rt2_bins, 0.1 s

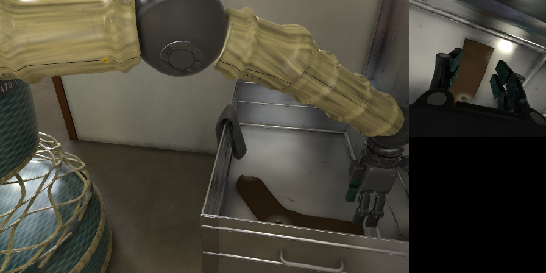R 939 120 291, 0 0 -100, 2 -100 0, 64. Camera 677 -470 858, -16 81 -56, 98 19 -1

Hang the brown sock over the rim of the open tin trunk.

0 127 128 115 128 128 126 108
